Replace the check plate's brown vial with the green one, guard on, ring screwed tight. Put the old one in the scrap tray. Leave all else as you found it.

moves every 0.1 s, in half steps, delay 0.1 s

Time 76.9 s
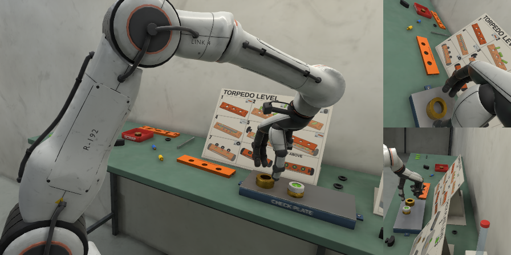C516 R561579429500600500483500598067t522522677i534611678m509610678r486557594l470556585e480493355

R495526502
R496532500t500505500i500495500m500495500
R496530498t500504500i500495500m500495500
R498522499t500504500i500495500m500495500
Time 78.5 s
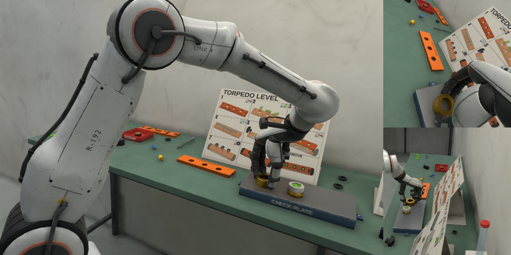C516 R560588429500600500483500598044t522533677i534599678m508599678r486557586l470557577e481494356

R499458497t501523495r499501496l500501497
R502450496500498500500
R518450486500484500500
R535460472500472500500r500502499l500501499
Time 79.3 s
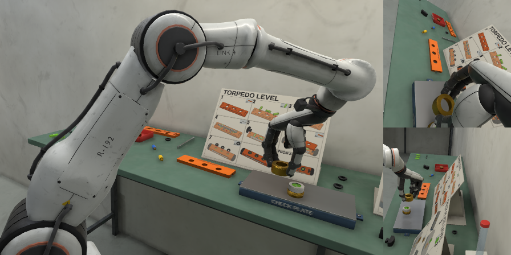C516 R570575422501600500459500591044t522533677i534599678m508599678r486560580l469560573e492500357

R535520472497476501500
R517524488497486501500
R504516495
hold
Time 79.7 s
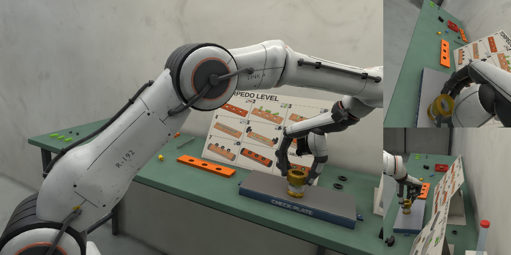C516 R578578416500600501443500582044t522533677i534599678m508599678r485561580l469560572e503509359

hold
hold
hold
R498502499
R498508499
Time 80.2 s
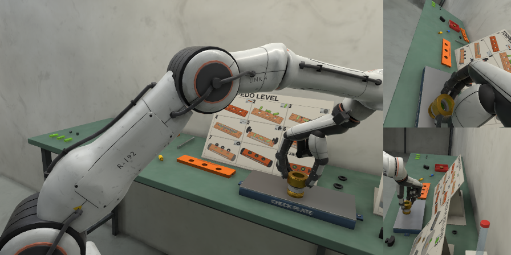C516 R579579416500600500443500582044t522533677i534599678m508599678r485561580l469560572e504510359

R498510499
R500508500
R498508499
R498508499
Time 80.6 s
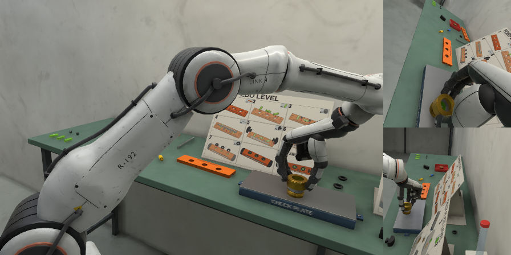C516 R579582416500600500443500582044t522533677i534599678m508599678r485561580l469560572e504510359

R498508499
R498508499
R498508499
R498506499
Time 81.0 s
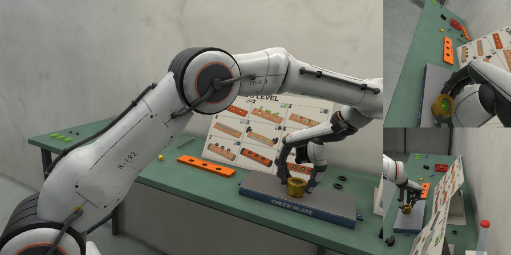C516 R579584416500600500443500582044t522533677i534599678m508599678r485561580l469560572e504510359

hold
hold
hold
R498498499500520500500
R498498499500542500500
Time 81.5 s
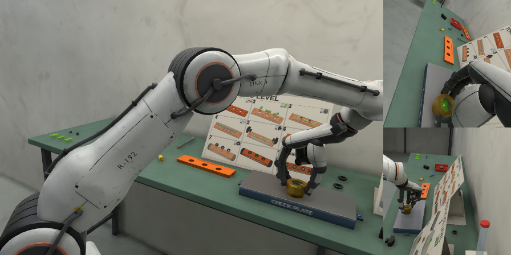C516 R579585416500600500443500582044t522533677i534599678m508599678r485561580l469560572e504510359

R498498499503554499500
R498498499503560499500
R498500499501564498500
R498500499502564496500
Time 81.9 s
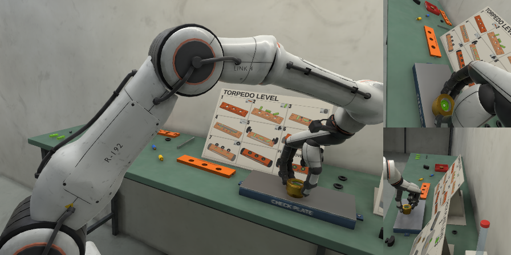C516 R579585416499600499477500597044t521533677i534599678m508598678r485561580l469560572e495502355

R498500499502558496500
R498500499502550496500
R498500499502530496500
hold
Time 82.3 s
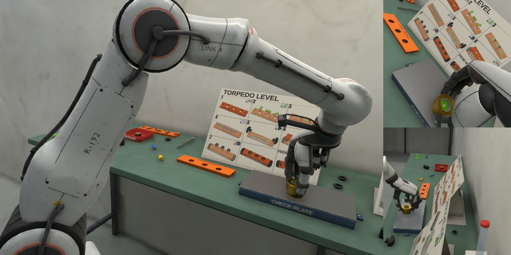C516 R579585416499600500521501598044t521533677i534599678m508598677r485561580l469560572e482494352

hold
Rt500517496i498492498m501492497
R498500499500502500500t500506499i499497499m500497499
R499500497500500500500t500499500i500501500m500501500
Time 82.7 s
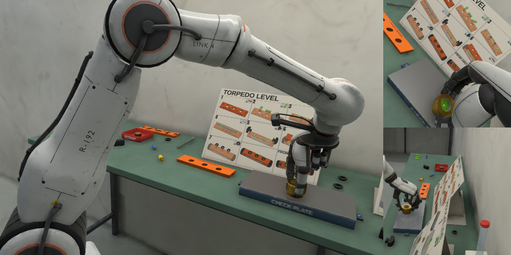C516 R579585416500600500526500597045t521533677i534599678m509599677r485561580l469560572e481493351

R498498495t500499500
R497496488t500498500i500502500m500502500
R498494481t500498500i500502500m500502500
R516494475t500494500i500504500m500504500r500499502l500499502
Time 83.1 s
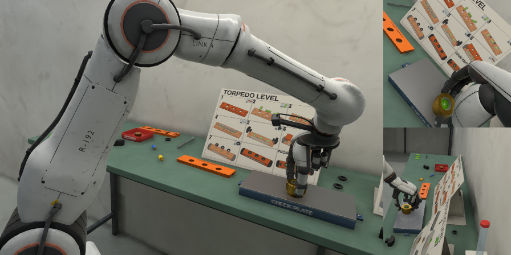C516 R578585415500600500526500597051t521531677i534604678m509604678r485561580l469560572e480493351

R538496471i499503500m500503499r500500505l500500504
R540498461r500498505l500498505
R527498451m500501500r501495506l502497508
R507498443i499493499r501497506l502496505
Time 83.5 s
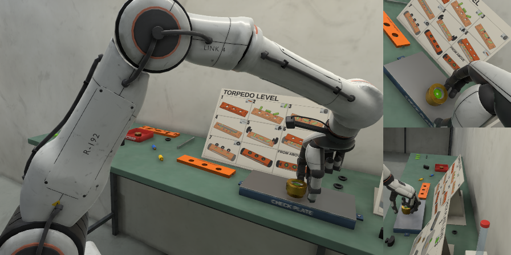C516 R585585409500600500526500597064t521526677i534615679m509608678r486559585l468558577e484494350

R486498445i499489499r500498505l501499503
R465498453i501489499l500500503
R452498466i502492499r500500503
R442500486
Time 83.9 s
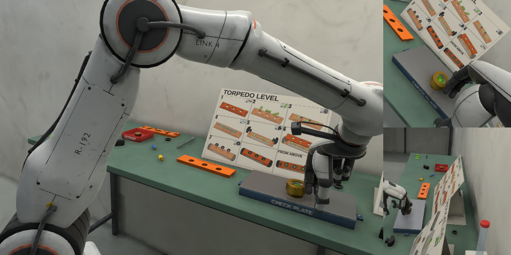C516 R582585398500600501527499596059t521525677i532604677m509607678r486556591l469556583e481493346

R443500504i501501500r500501502
R444500516i501503501
R443502527i500503501m502504501
R455504541i500503501m502507502r500500501
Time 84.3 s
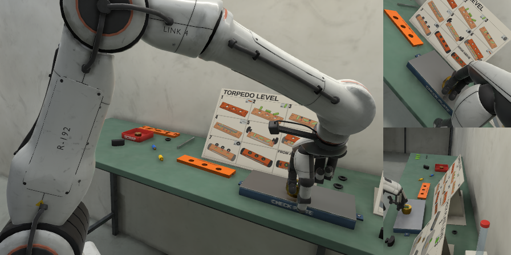C516 R571584398501600501527499596055t521525677i534605677m508600676r486557593l469556584e471488345

R469506552m502511503
R492506556m501514503
R511506556m500517504
R532504544m499514503
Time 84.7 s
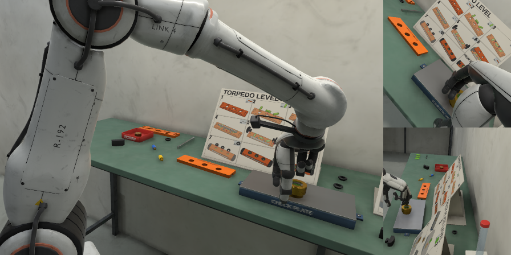C516 R565584409500600500526500597059t521525677i534607678m511604677r486557594l469556584e467488346

R547500531m498508501
R554498512m499501500
R555498495m499497499
R551498484m500493499
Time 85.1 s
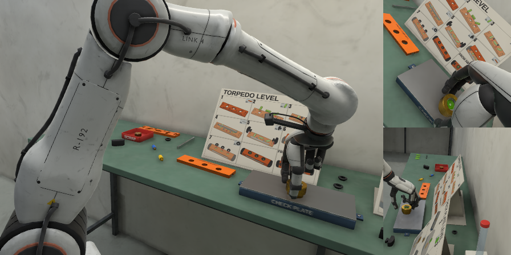C516 R575585414499600499525501597064t521525677i534607678m509615679r486557594l469556584e477491350

R551498475m500493499
R542498462
R527500451i499493499
R504500444i499490499
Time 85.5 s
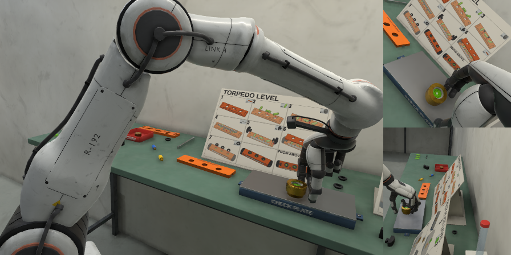C516 R586585409499600500526500597065t521525677i534615679m509608678r486557594l469556584e485495350

R484500444i500488499
R464498454i501489499
R451500468
R444500487i502499500
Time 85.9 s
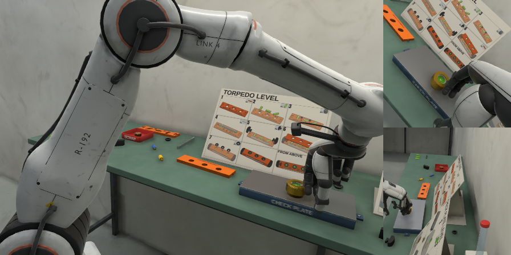C516 R582585398500600501527499596058t521525677i533602677m509608678r486557594l469556584e482493346

R441500503i502502500
R442500515i501504501
R442502526i500504501
R455504541i499503501m502507502
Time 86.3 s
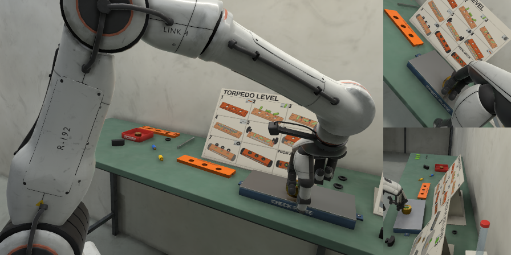C516 R571584398501600501527499596055t521525677i534604678m508600676r486557594l469556584e471488345

R469506552i500502500m501511502
R492506556m501514503
R511506556i500501500m500516504
R533504547m499514503
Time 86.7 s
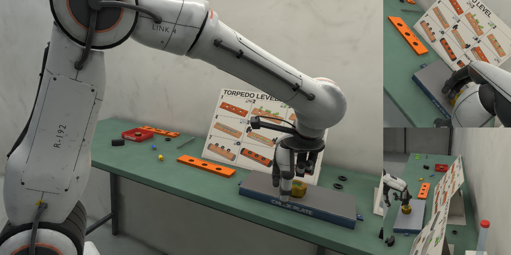C516 R565585409500600500526500597059t521525677i534607678m510604677r486557594l469556584e467488346

R548502529
R553498509
R550498497m499498500
R532498493m500494499
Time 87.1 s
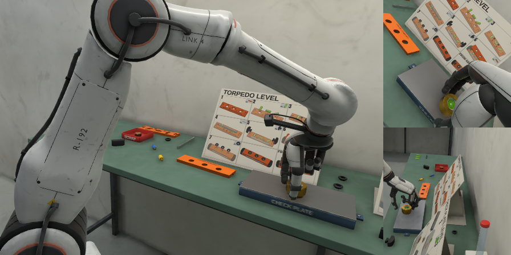C516 R575585414499600499525501597064t521525677i534607678m509615679r486557594l469556584e477491350

Rm500493499
Rm500494499
Ri499497499
R504498497i499496499m500496499
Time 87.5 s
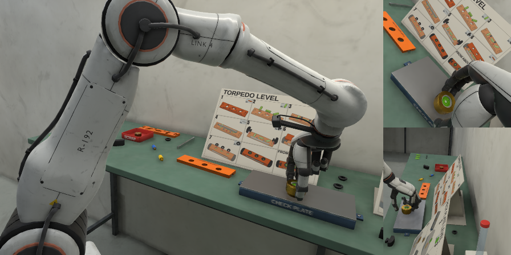C516 R578585414499600500526500597063t521525677i534610679m509610679r486557594l469556584e480492350

R520496490i499496499m500496499
R539496478i499495499m500496499
R538498465
R528500454i499491499m500501500
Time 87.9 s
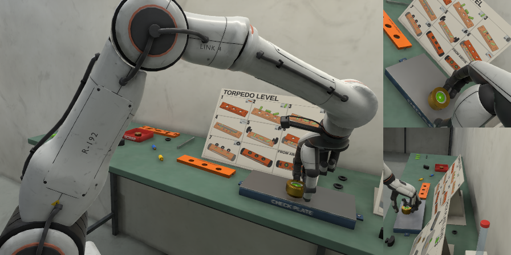C516 R584585412500600500526500597063t521525677i534613678m509606678r486557594l469556584e483494351

R508500446i499489499
R489500444i500488499
R469498452i501489499
R462498463i502496500
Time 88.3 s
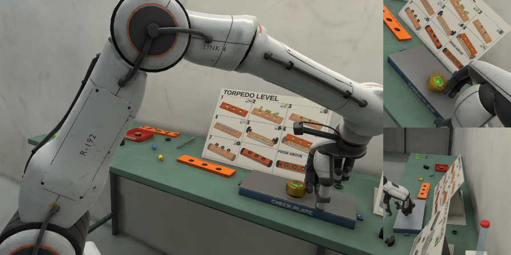C516 R585585400500600500527499596059t521525677i532603677m509607678r486557594l469556584e484494348

R474500461i501501501
R499500464i501505501
R528500497i500505501
R547498537i500504500
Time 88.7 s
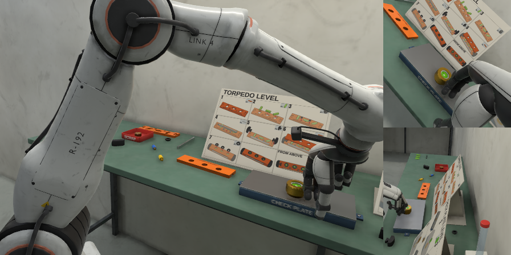C516 R582585393501600501526499597059t521525677i534604678m509607678r486557594l469556584e480492345

R542500566
R524498575
R493496576
R467496566
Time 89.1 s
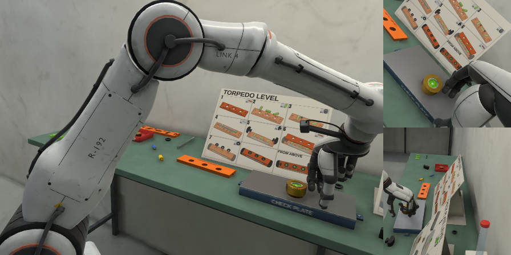C516 R590586407499600500526501597060t521525677i534607678m509607678r486557594l469556584e489497349

R448498546
R443498527
R462496511
R486498502
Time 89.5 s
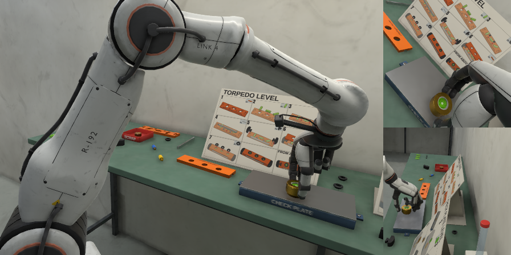C516 R579586416500600500526500597060t521525677i534607678m509607678r486557594l469556584e482493352

hold
hold
R498500499t500504500i500498500m500498500
R498502499t500506500i500495500m500496500
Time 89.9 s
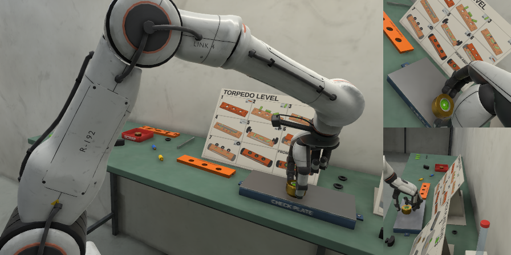C516 R579586416500600500526500597060t521525677i534607678m509607678r486557594l469556584e481493351

Rm500496500
R498500499500504500500t500505500i500495500m500496500
R498498499500524500500t500504500i500496500m500496500
R498498499500544500500t500499500i500495500m500496500
